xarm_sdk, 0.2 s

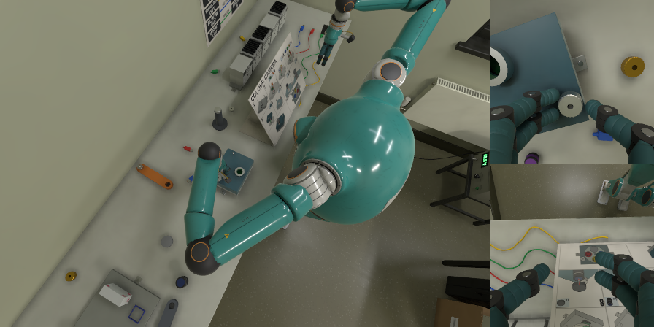R 300 -355 241, -1 0 -100, -25 97 1, 49, tips 0 -34 145, 12 33 147, -12 32 147. L 327 325 90, -1 -1 -100, 14 99 -1, 28, tips 0 23 146, 12 -22 146, -12 -22 146. Base. Camera 58 498 969, 23 -31 -92, -77 -64 2
right.set_servo_cartesian([300.1, -355.0, 241.5, 179.6, -0.4, -165.5])
right.set_gripper_position(332)
right.move_thumb(0.0, -33.7, 145.2)
right.move_index(11.5, 32.9, 146.8)
right.move_middle(-11.5, 32.4, 146.6)
left.set_servo_cartesian([327.2, 325.4, 89.7, -179.6, -0.4, 172.2])
left.set_gripper_position(189)
left.move_thumb(0.0, 23.2, 145.6)
left.move_index(11.5, -21.9, 146.5)
left.move_middle(-11.5, -21.8, 146.1)
base.move(0.0, 0.0, 0.0)

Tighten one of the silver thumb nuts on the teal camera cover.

right.set_servo_cartesian([300.1, -354.8, 240.9, 179.6, -0.5, -165.5])
right.set_gripper_position(335)
right.move_thumb(0.0, -33.9, 145.3)
right.move_index(11.5, 33.3, 146.1)
right.move_middle(-11.5, 32.7, 146.7)
left.set_servo_cartesian([326.4, 324.8, 87.7, -179.6, -0.4, 199.2])
left.set_gripper_position(130)
left.move_thumb(0.0, 19.0, 145.6)
left.move_index(11.5, -17.6, 146.5)
left.move_middle(-11.5, -18.3, 146.1)
base.move(-0.1, 0.0, 0.0)
